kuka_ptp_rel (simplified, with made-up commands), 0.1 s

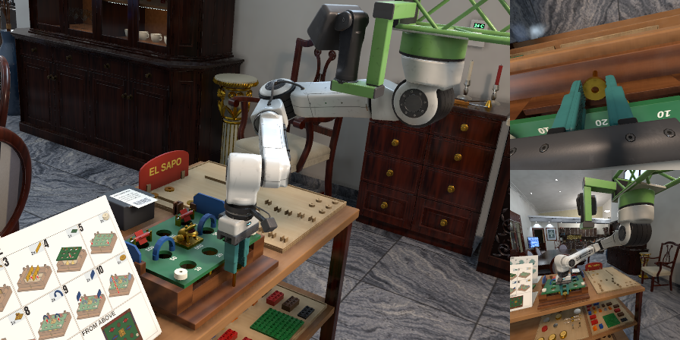R joints 5 81 -113 126 69 -77 126, 595 324 80, 1 0 -100, 0 100 0, 29. Torso joints 479. Base. Camera -1 1268 720, 48 -80 -35, -84 -54 8

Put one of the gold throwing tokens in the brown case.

PTP_REL {A1 -0.09, A2 -0.20, A3 -0.17, A4 -0.16, A5 -0.23, A6 0.06, A7 0.02}
GRIP(15.8)
